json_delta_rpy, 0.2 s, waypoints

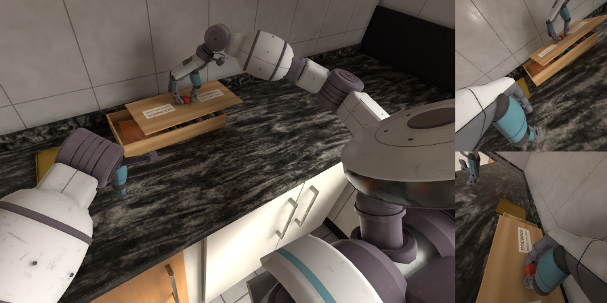R 878 91 116, 1 1 -100, 34 94 1, 19, tips 21 36 153, 34 74 154, 9 75 155. L 562 397 111, 0 0 -100, -100 0 0, 21, tips 21 -29 153, 22 -87 155, 8 -54 93. Base. Camera 76 376 662, 61 -38 -70, -47 -88 7

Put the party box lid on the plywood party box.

{"right": {"position": {"x": 0.1, "y": 29.7, "z": 1.7}, "rotation": {"roll": 0.1, "pitch": -0.2, "yaw": 0.0}, "grip": 0.03, "thumb": {"thumb_x": 3.8, "thumb_y": 31.9, "thumb_z": -11.3}, "index": {"index_x": -3.7, "index_y": -18.4, "index_z": -7.6}, "middle": {"middle_x": -1.4, "middle_y": -15.2, "middle_z": -6.6}}, "left": {"position": {"x": -0.5, "y": 0.0, "z": 0.3}, "rotation": {"roll": -0.1, "pitch": 0.0, "yaw": 0.0}, "thumb": {"thumb_x": 0.1, "thumb_y": -0.3, "thumb_z": 0.0}, "index": {"index_x": -0.3, "index_y": 0.4, "index_z": 0.0}, "middle": {"middle_x": -0.1, "middle_y": 0.1, "middle_z": 0.0}}}
